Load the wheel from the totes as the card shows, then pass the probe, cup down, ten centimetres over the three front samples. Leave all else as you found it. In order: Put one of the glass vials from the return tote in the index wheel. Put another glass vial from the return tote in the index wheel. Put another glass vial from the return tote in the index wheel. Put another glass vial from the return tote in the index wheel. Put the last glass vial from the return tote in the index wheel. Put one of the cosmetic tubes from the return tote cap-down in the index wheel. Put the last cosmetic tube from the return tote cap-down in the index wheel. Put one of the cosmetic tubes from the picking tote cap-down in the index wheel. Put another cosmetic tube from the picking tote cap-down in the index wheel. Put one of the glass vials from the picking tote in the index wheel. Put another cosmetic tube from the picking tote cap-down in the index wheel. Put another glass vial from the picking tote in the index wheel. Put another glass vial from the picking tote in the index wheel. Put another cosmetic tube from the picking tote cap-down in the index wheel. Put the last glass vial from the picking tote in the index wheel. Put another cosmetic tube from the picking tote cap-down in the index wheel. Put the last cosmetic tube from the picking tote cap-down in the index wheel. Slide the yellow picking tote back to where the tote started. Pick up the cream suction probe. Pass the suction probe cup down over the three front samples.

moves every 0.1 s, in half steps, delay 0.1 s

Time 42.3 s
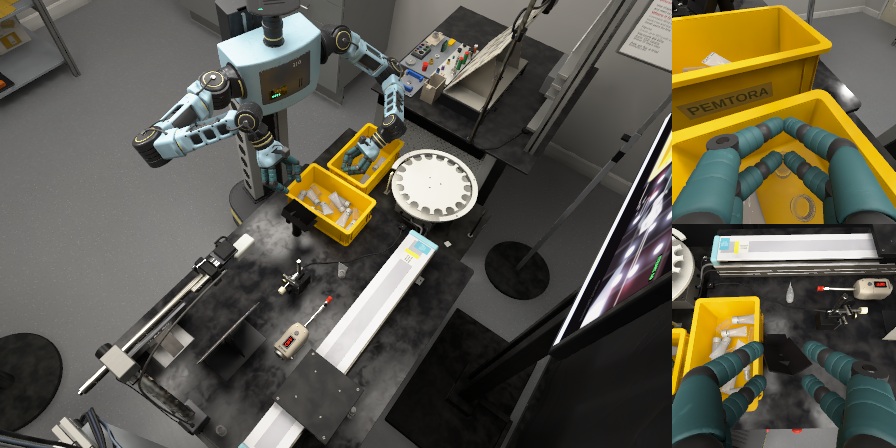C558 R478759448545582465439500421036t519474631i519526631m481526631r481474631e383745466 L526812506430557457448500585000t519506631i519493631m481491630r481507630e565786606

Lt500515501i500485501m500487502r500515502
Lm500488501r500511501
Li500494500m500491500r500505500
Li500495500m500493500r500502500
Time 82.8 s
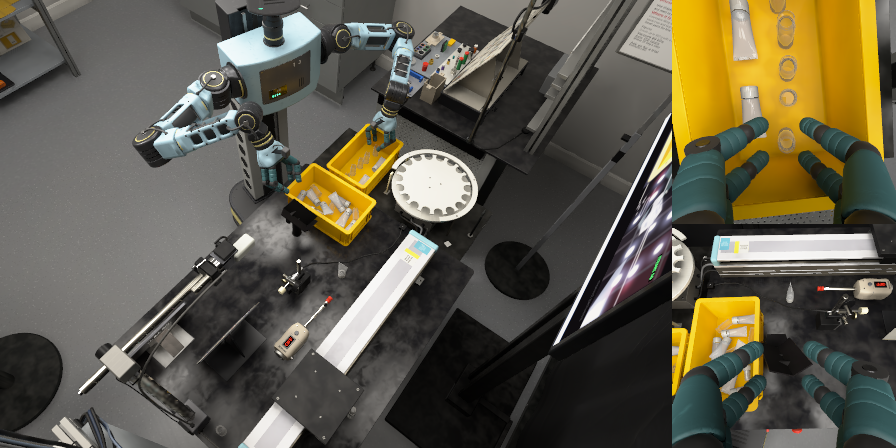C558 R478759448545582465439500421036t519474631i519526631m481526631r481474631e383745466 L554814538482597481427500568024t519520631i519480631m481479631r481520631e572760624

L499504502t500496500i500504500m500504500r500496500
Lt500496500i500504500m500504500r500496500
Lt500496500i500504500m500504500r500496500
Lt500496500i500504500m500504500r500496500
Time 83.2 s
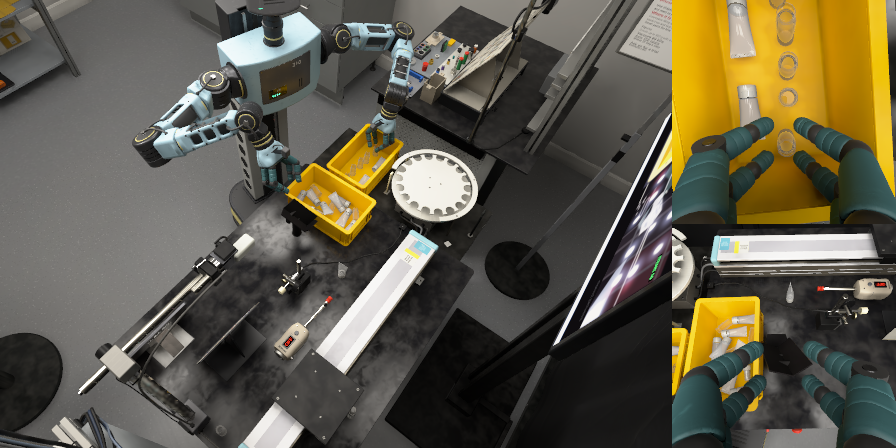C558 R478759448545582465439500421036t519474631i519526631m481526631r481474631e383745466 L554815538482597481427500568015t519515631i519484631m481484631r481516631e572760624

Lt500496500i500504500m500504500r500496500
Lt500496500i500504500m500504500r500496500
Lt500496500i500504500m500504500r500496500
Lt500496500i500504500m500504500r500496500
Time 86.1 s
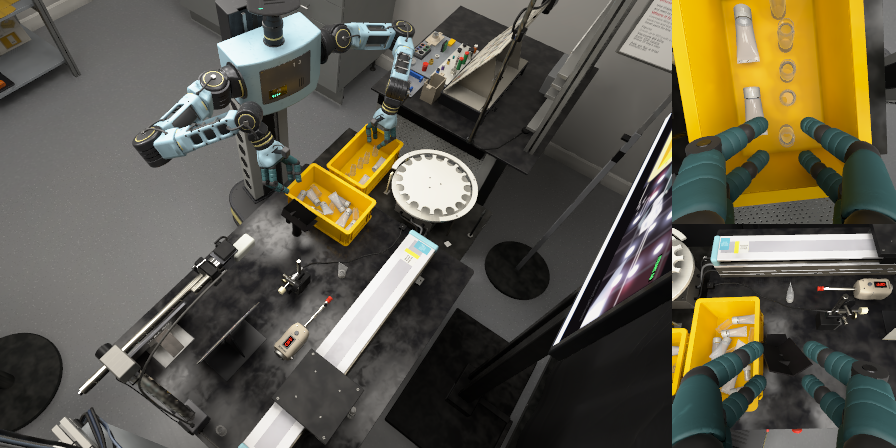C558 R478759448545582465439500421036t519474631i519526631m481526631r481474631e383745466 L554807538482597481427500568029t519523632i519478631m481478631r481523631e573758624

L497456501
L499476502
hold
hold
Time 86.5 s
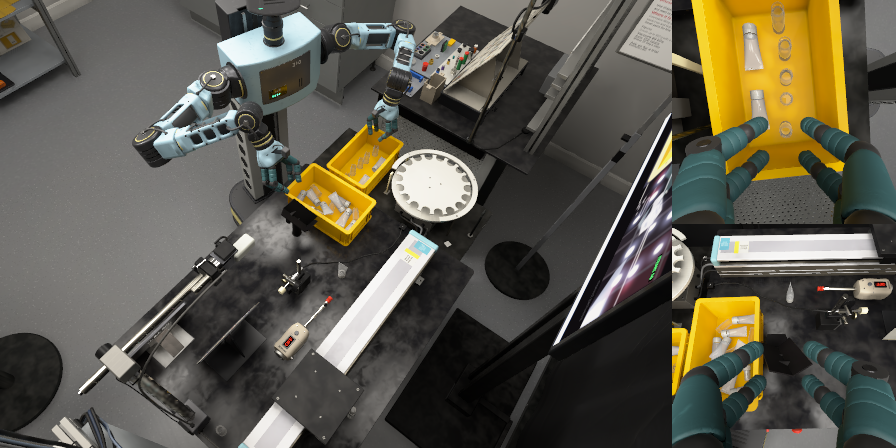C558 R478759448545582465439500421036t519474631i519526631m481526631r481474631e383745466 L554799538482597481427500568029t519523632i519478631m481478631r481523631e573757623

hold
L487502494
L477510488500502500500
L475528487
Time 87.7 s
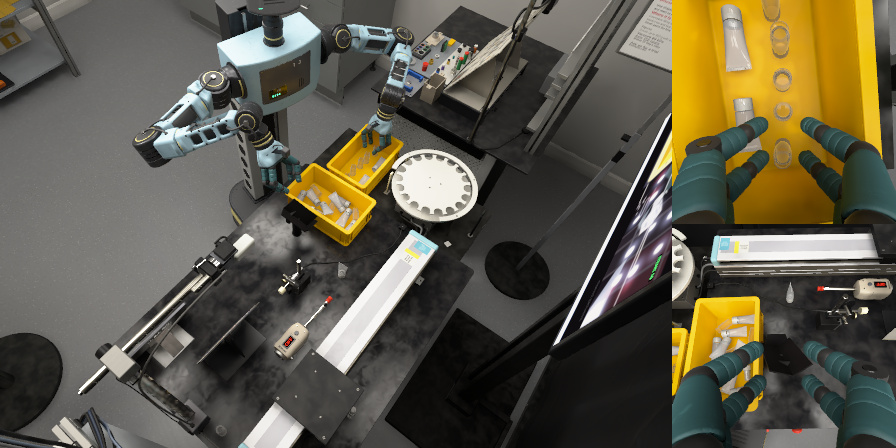C558 R478759448545582465439500421036t519474631i519526631m481526631r481474631e383745466 L551815536482597482428500569029t519523632i519478631m481478631r481523631e572764622

Lt500494500i500506500m500506500r500494500
hold
Lt500494500i500506500m500506500
Lt500494500i500506500m500506500r500494500
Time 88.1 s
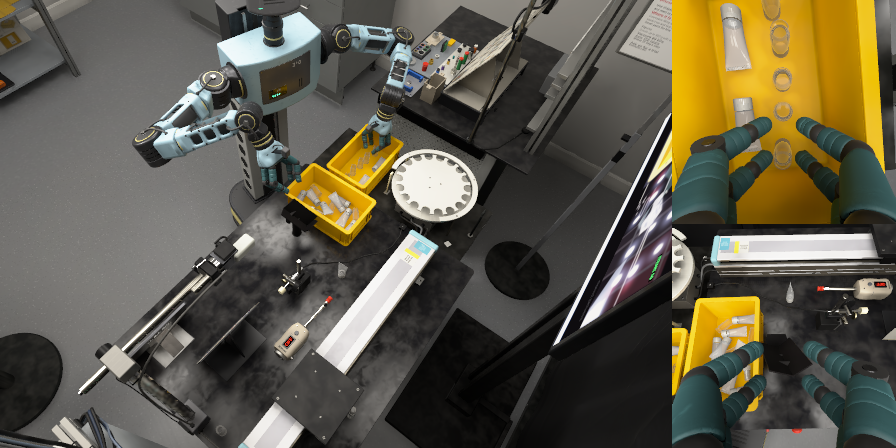C558 R478759448545582465439500421036t519474631i519526631m481526631r481474631e383745466 L551815536482597481428500569020t519518632i519482631m481482631r481518631e572764622

Lt500494500i500506500m500506500r500494500
Lt500494500i500506500m500506500r500494500
Lt500494500i500506500m500506500r500494500
Lt500494500i500506500m500501500r500499500
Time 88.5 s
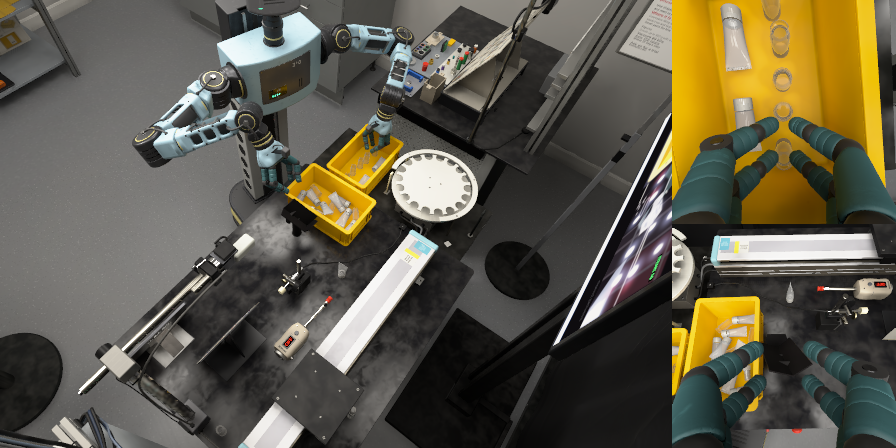C558 R478759448545582465439500421036t519474631i519526631m481526631r481474631e383745466 L551815536482597481428500569006t519511632i519488631m481487632r481513632e572764622

Lt500494499i500506499
Lt500498499i500503499m500505498r500495498
Lt500496497i500506496m500511496r500490496
Lt500498498i500504497m500508497r500492497
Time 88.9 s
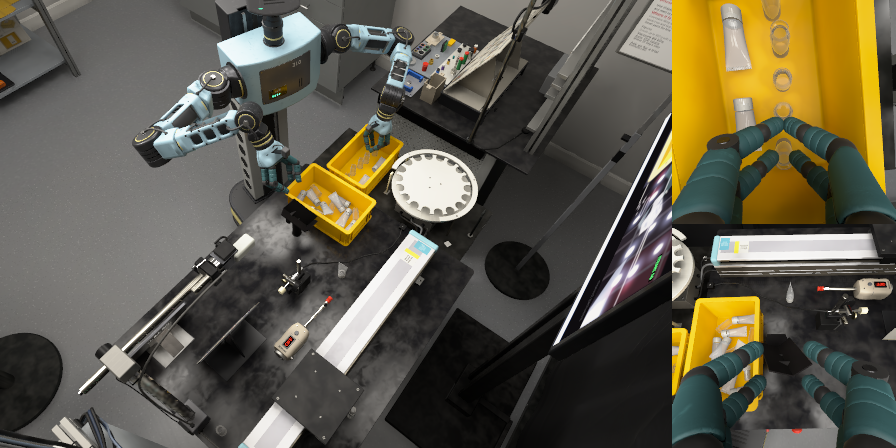C558 R478759448545582465439500421036t519474631i519526631m481526631r481474631e383745466 L551815536482597481428500569000t519506631i519493631m481488632r481512632e572764622

Li500503498
Li500503499m500506498
hold
hold
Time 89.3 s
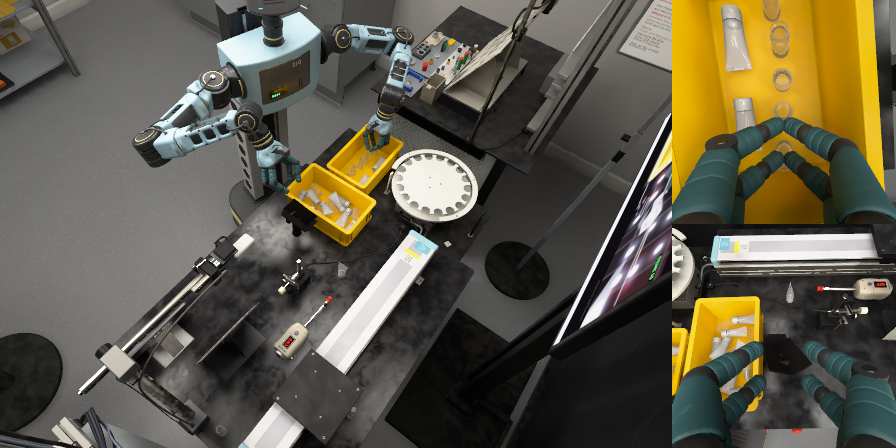C558 R478759448545582465439500421036t519474631i519526631m481526631r481474631e383745466 L551814536482597481428500569000t519506630i519493630m481493630r481507630e572764622

hold
Lt500500499i500502499m500501499r500499500
Lt500507501i500495500m500494501r500506501
Lt500514501i500487501m500487501r500513502
Lt500515501i500485501m500485501r500515501
Lm500488501r500513501
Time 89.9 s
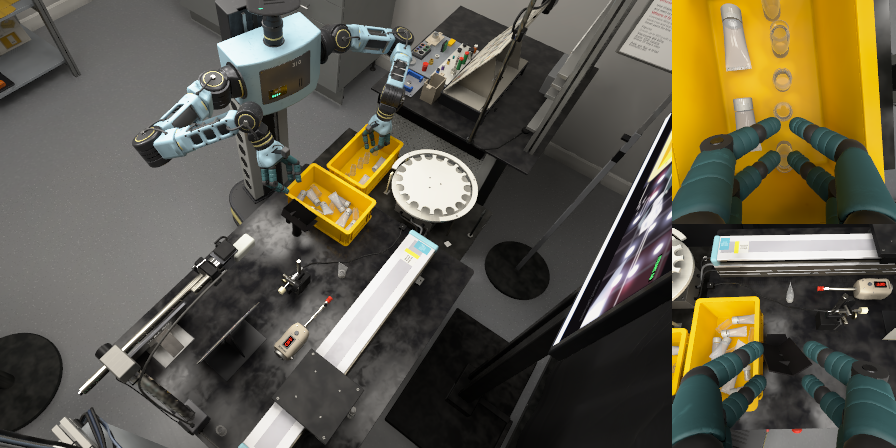C558 R478759448545582465439500421036t519474631i519526631m481526631r481474631e383745466 L551815536482597482428500569013t519515631i519486631m481486631r481514631e572764622

Lr500507500
Lm500497500r500503500
hold
L499490502
L499472502
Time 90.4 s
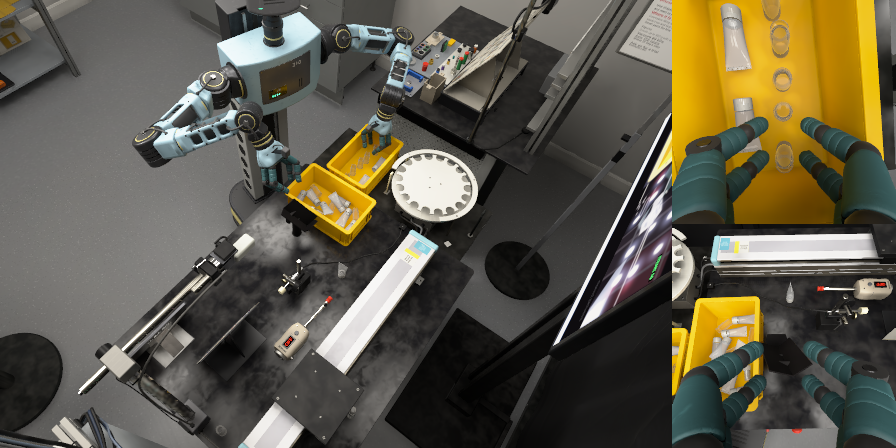C558 R478759448545582465439500421036t519474631i519526631m481526631r481474631e383745466 L551815536482597481428500569029t519523631i519478631m481477631r481523631e572764622

L499450502
L499434502e508480493
L499430502
L499436502
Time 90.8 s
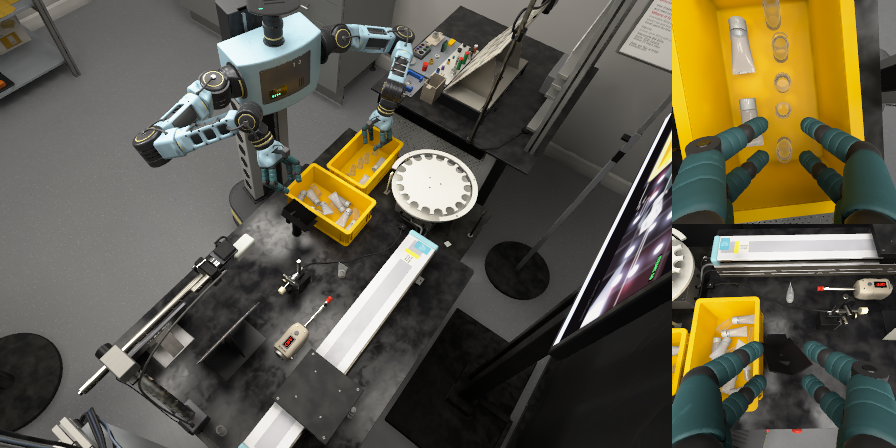C558 R478759448545582465439500421036t519474631i519526631m481526631r481474631e383745466 L551808536482597481427500569029t519523631i519478631m481477631r481523631e573762622

L497452501
hold
L499490502
hold
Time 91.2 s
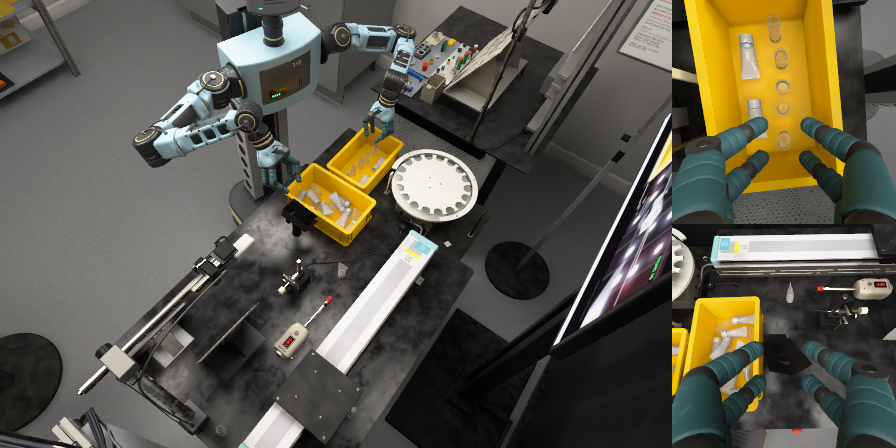C558 R478759448545582465439500421036t519474631i519526631m481526631r481474631e383745466 L550799536482597481427500569029t519523631i519478631m481477631r481523631e574760620

hold
hold
L484498487487506512500
L468500475476512526500
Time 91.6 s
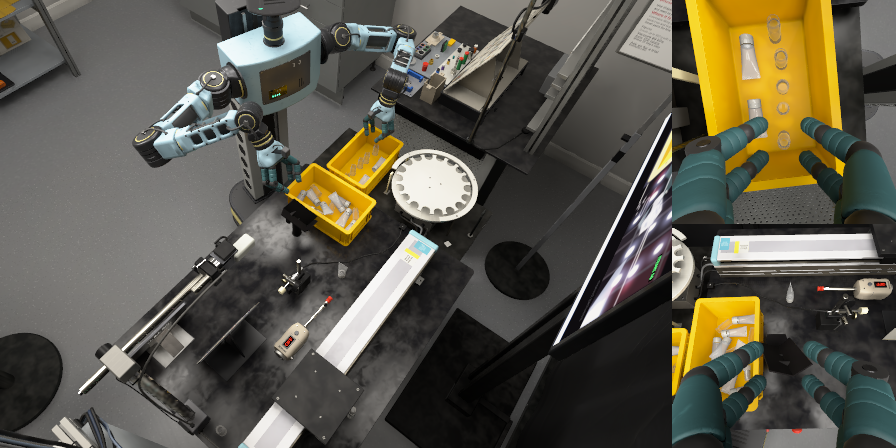C558 R478759448545582465439500421036t519474631i519526631m481526631r481474631e383745466 L550798536482597481428500569029t519523631i519478631m481477631r481523631e574760620

L457510465467518535500
L455524464466518537500
L465546471472514529500
L478564482481508520500
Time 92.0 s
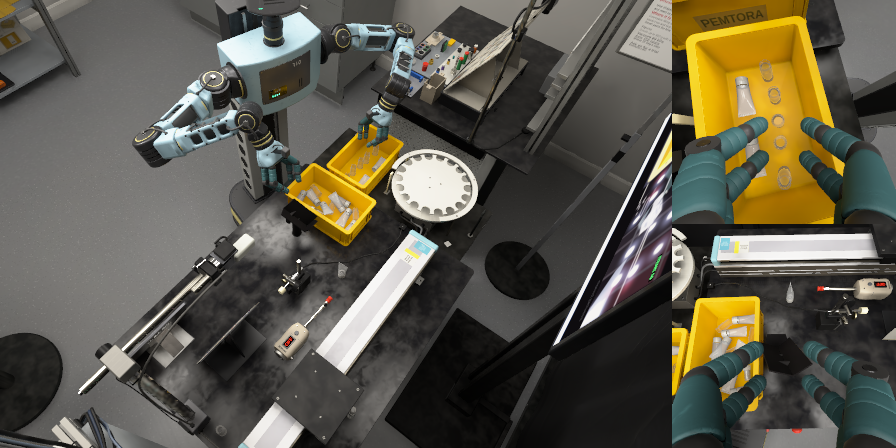C558 R478759448545582465439500421036t519474631i519526631m481526631r481474631e383745466 L543801530462587468435499576029t519523631i519478631m481477631r481523631e573760623

L488570492
L494564499t500495500i500506500m500505500r500495500
L497542501
Lt500495500m500505500r500495500
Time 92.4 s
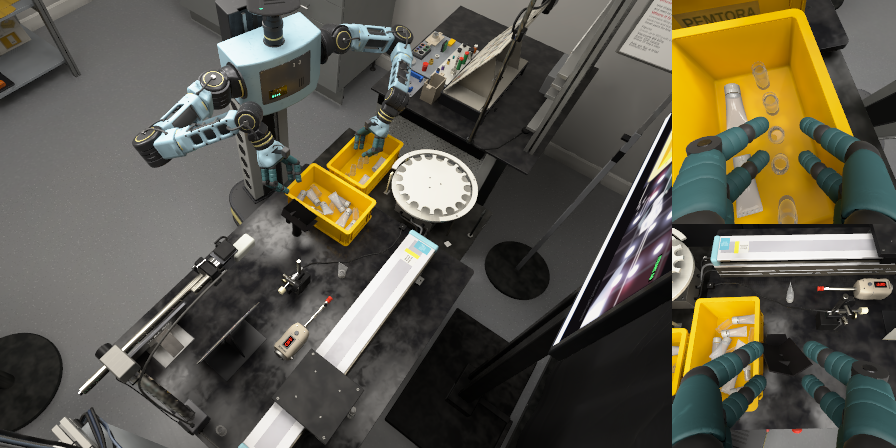C558 R478759448545582465439500421036t519474631i519526631m481526631r481474631e383745466 L541812528455582464437500578025t519521631i519480631m481479631r481521631e571764624

Lt500495500i500506500m500505500r500495500
Lt500495500i500506500m500505500r500495500
Lt500495500m500505500r500495500
Lt500495500i500506500m500505500r500495500
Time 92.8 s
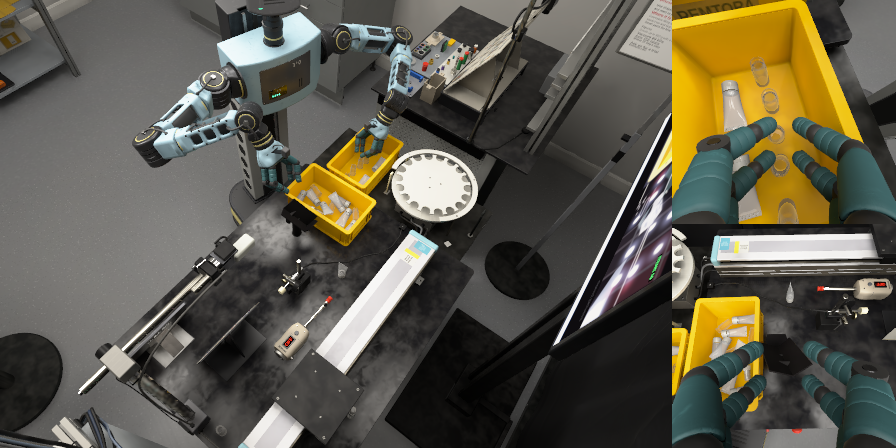C558 R478759448545582465439500421036t519474631i519526631m481526631r481474631e383745466 L541813528456582464437500577012t519514631i519487631m481485631r481516631e571764624

Lt500495500i500506500m500505500r500495500
Lt500495500i500506500m500505500r500495500
Lt500495500i500506500m500505500r500495500
Lt500495500m500505500r500495500
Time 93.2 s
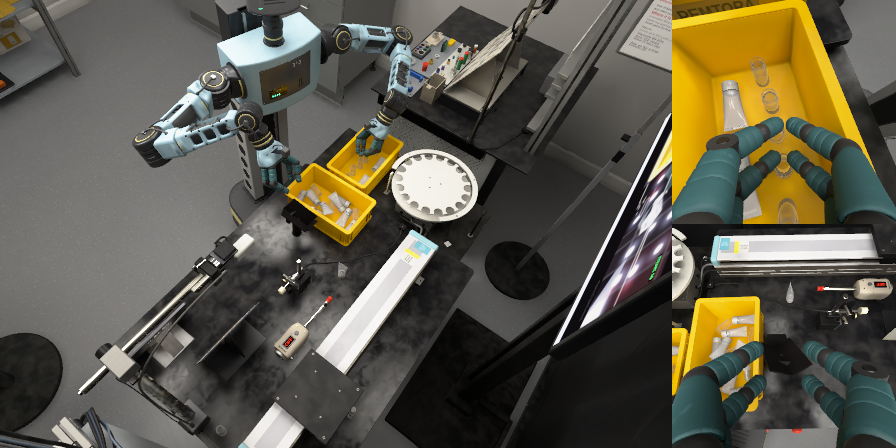C558 R478759448545582465439500421036t519474631i519526631m481526631r481474631e383745466 L541813528456582464437500577000t519508631i519493631m481490631r481510631e571764624

Lm500505500r500495500
Lt500497499i500505498m500503499r500497499
Lt500495498i500508497m500506498r500494498
Li500507497r500495498
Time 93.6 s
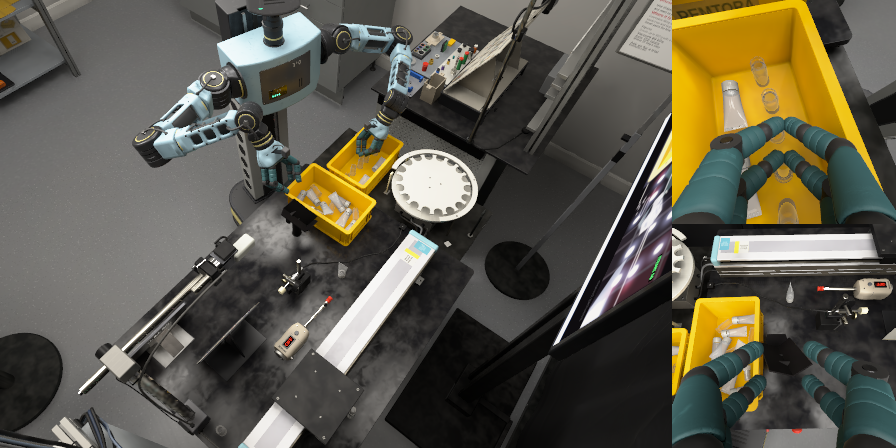C558 R478759448545582465439500421036t519474631i519526631m481526631r481474631e383745466 L541813528456582464437500577000t519506632i519494632m481493632r481507631e571764624

Lt500495498i500507497r500494498
Lr500495498
hold
Lt500498498i500503497m500502498r500498498
Lt500507500i500494499m500494500r500506500
Lt500515500i500485499m500486500r500514500
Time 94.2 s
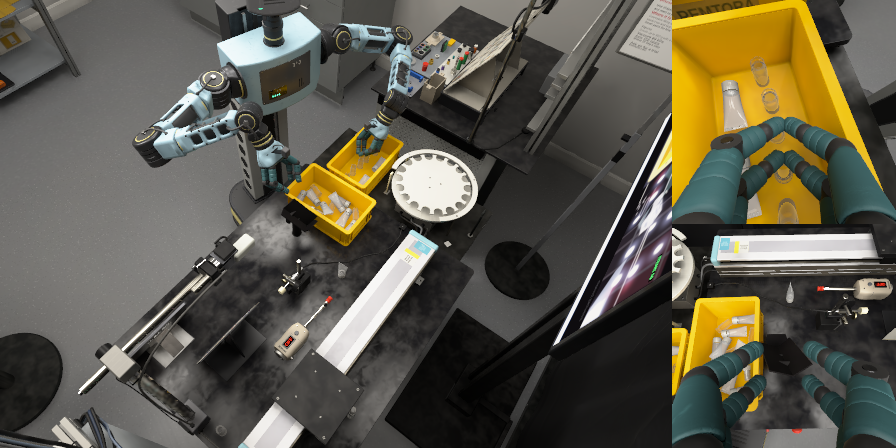C558 R478759448545582465439500421036t519474631i519526631m481526631r481474631e383745466 L541813528456582464437500577000t519506632i519494632m481494631r481507631e571764624

Lt500516500i500484500m500484500r500515500
Lm500488500r500512500
hold
Lt500501500i500498500
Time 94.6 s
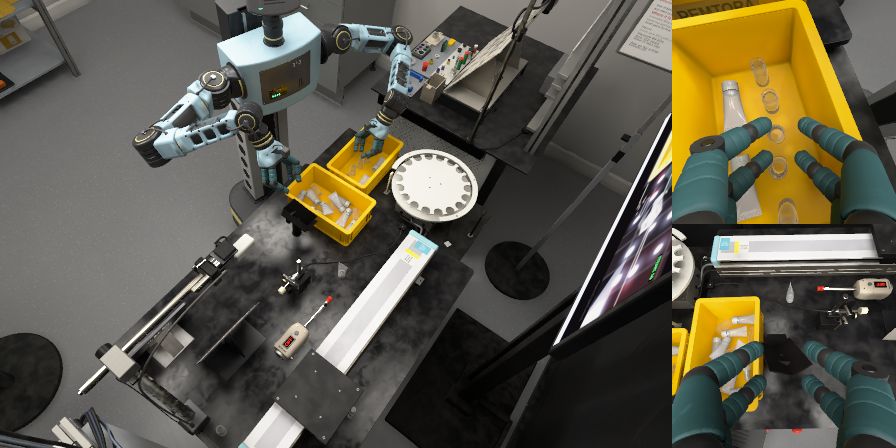C558 R478759448545582465439500421036t519474631i519526631m481526631r481474631e383745466 L541813528456582464437500577026t519522631i519480631m481480631r481520631e571764624

Lr500501500
L499488502
L499470502
L499448502
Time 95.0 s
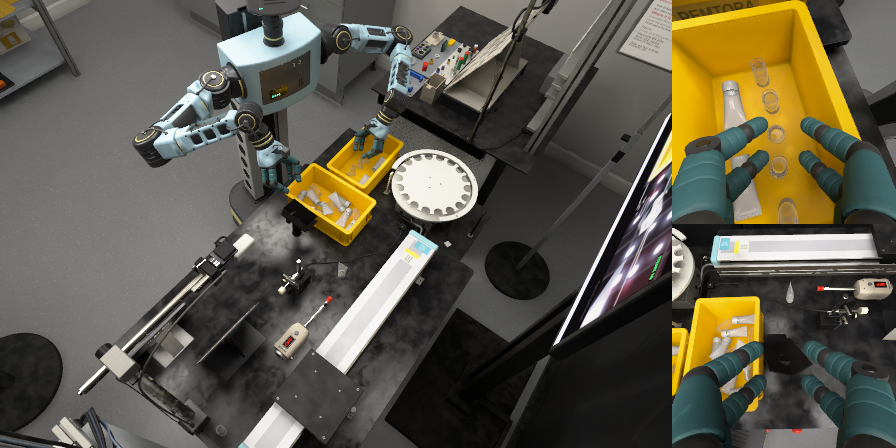C558 R478759448545582465439500421036t519474631i519526631m481526631r481474631e383745466 L541812528456582464437500577029t519523631i519477631m481477631r481523631e571764624

L497432501
L497430501
L499436502
L499456502
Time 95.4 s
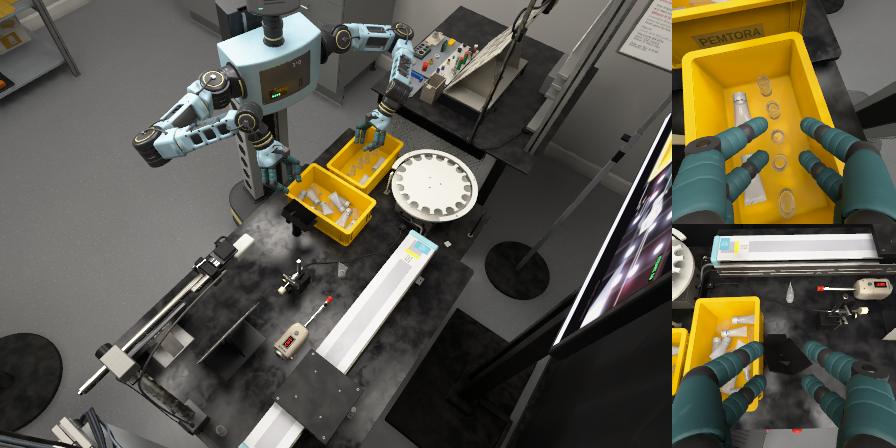C558 R478759448545582465439500421036t519474631i519526631m481526631r481474631e383745466 L541802528456582464437500577029t519523631i519477631m481477631r481523631e572761624

L499476502
hold
hold
hold
L486498484490500511500
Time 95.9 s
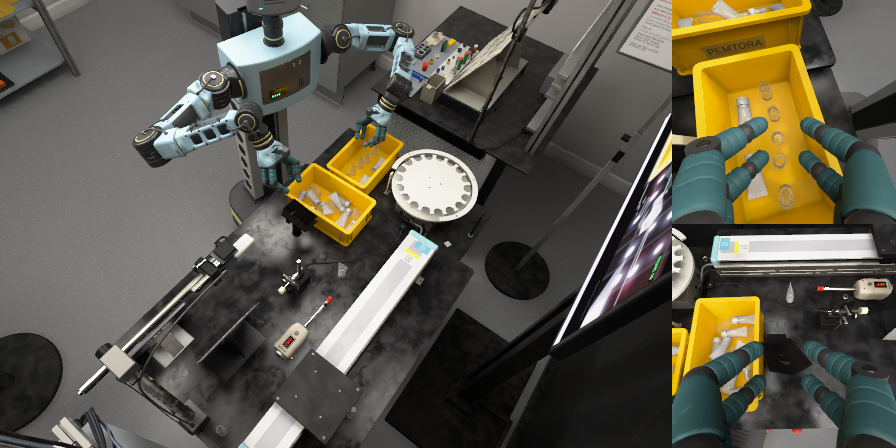C558 R478759448545582465439500421036t519474631i519526631m481526631r481474631e383745466 L541797528456582464437500577029t519523631i519477631m481477631r481523631e572760624

L473500469483500521500
L469512464481500524500
L474528471484500519500
L485552486
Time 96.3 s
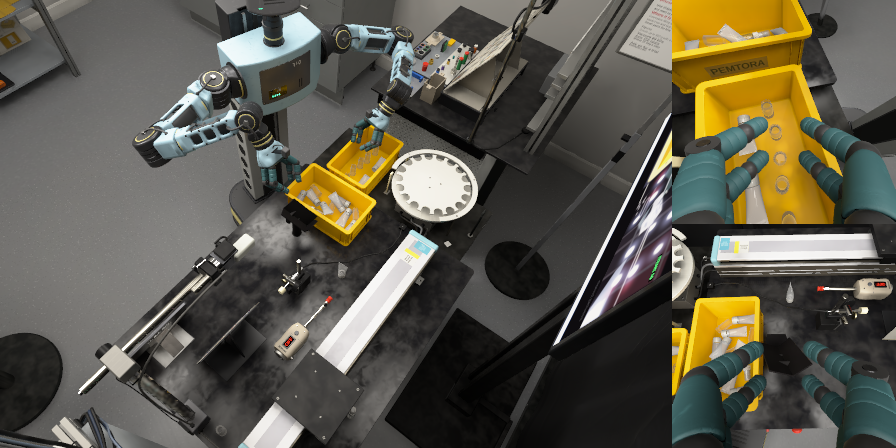C558 R478759448545582465439500421036t519474631i519526631m481526631r481474631e383745466 L537798523447574458437500578029t519523631i519477631m481477631r481523631e572763623

L494570495496500504500
L497574501
L499562502
L499538502
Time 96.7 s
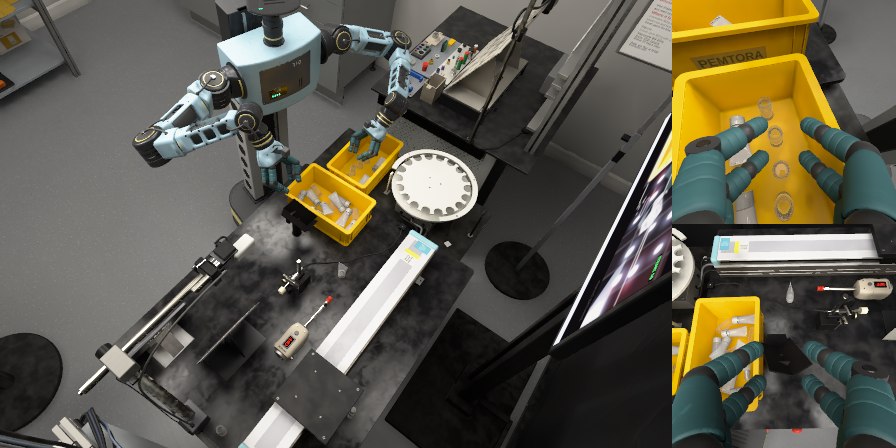C558 R478759448545582465439500421036t519474631i519526631m481526631r481474631e383745466 L536810521445570456437500578029t519523631i519477631m481477631r481523631e570768622

hold
hold
Lt500495500i500505500m500505500r500495500
hold
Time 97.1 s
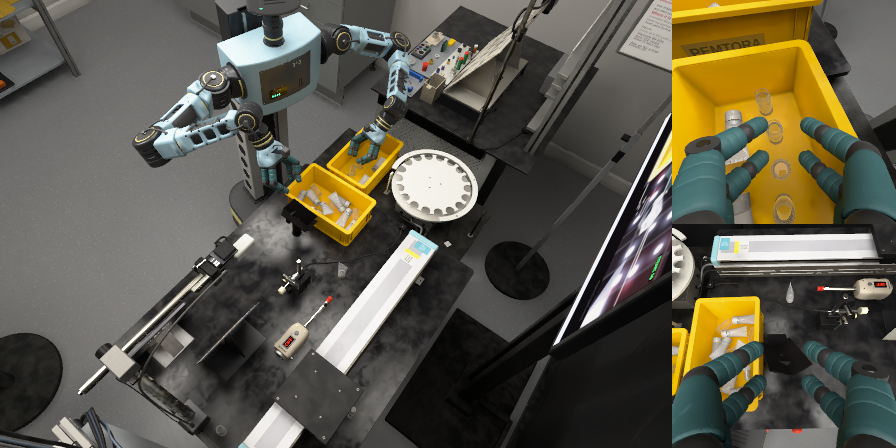C558 R478759448545582465439500421036t519474631i519526631m481526631r481474631e383745466 L536813521445571455437500578029t519522631i519477631m481477631r481523631e570770622

Lt500495500i500505500m500506500r500495500
Lt500495500i500506500m500506500r500495500
Lt500495500i500505500m500506500r500495500
Lt500495500i500505500m500506500r500495500
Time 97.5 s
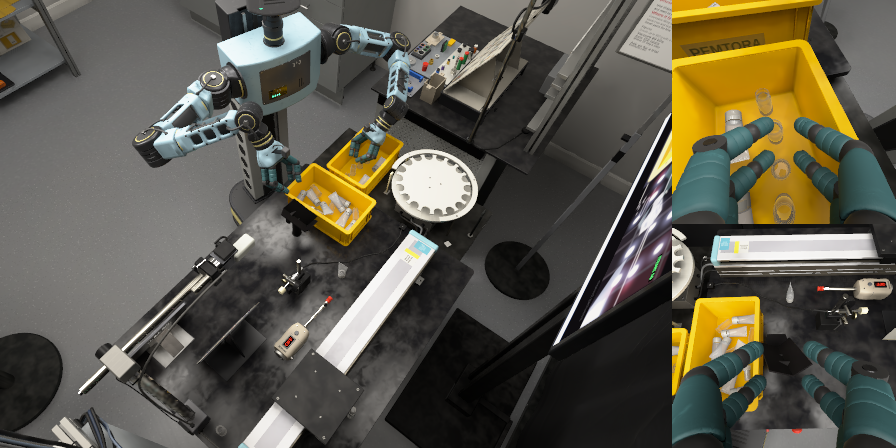C558 R478759448545582465439500421036t519474631i519526631m481526631r481474631e383745466 L536813521445571455437500578016t519516631i519484631m481484631r481517631e570770622

Lt500495500i500506500m500506500r500495500
Lt500495500i500505500m500506500r500495500
Lt500495500i500506500m500506500r500495500
Lt500495500i500506500m500506500r500495500
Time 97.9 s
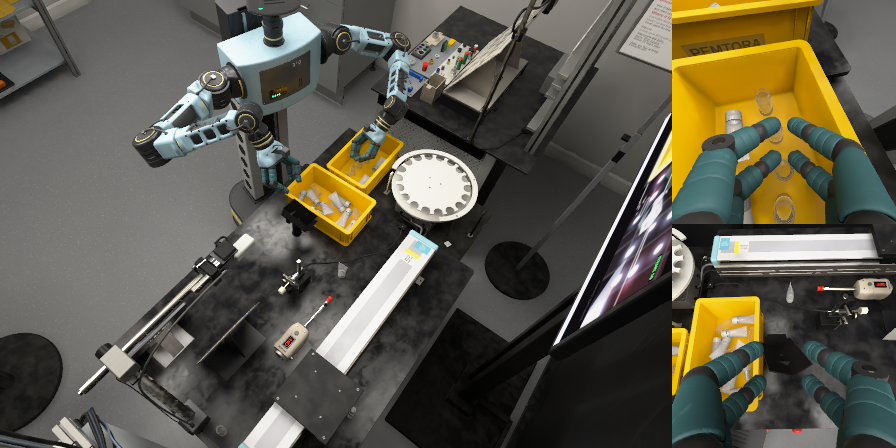C558 R478759448545582465439500421036t519474631i519526631m481526631r481474631e383745466 L536813521445571455437500578002t519509631i519491631m481492631r481510631e570770622

Lt500495500i500505500r500495500
Lt500499499i500502499m500502499r500499499
Lt500495498i500507497m500507497r500493497
hold
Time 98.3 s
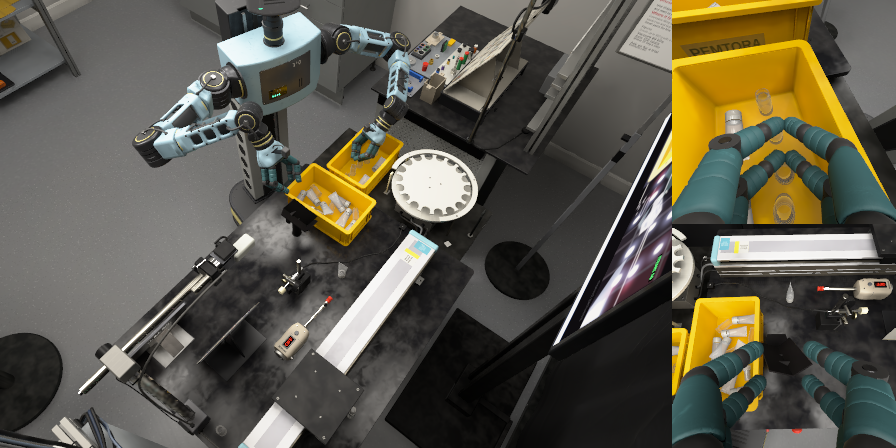C558 R478759448545582465439500421036t519474631i519526631m481526631r481474631e383745466 L536813521445571455437500578000t519507631i519493632m481494632r481508631e570770622

hold
Lr500494498
hold
Lt500501499i500501499m500500499r500499499
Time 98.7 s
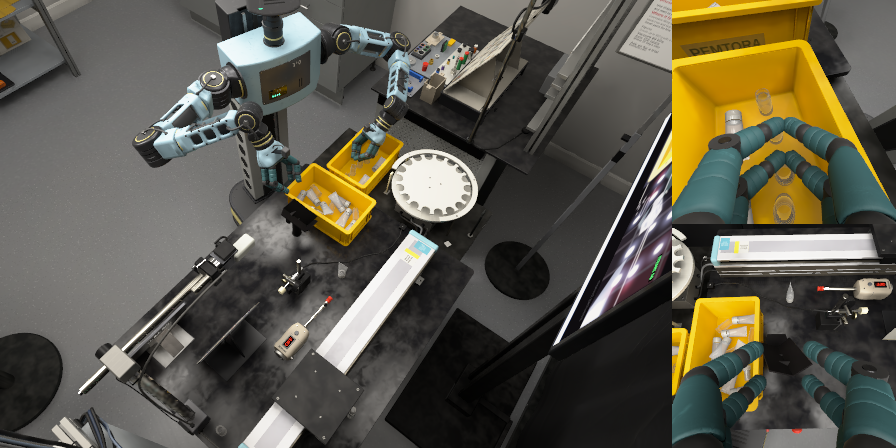C558 R478759448545582465439500421036t519474631i519526631m481526631r481474631e383745466 L536813521445571455437500578000t519506631i519493631m481495631r481507631e570770622

Lt500511500i500491500m500490500r500509500
Lt500516500i500484500m500483500r500515500
Lt500514500
hold
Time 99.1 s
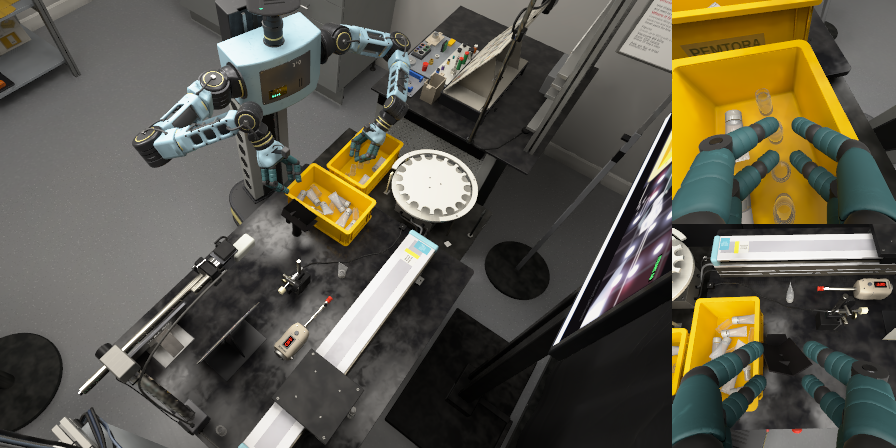C558 R478759448545582465439500421036t519474631i519526631m481526631r481474631e383745466 L536813521445571455437500578017t519517631i519484631m481485631r481516631e570770622

Lm500495500
hold
L499496502
L499480502
L499462502
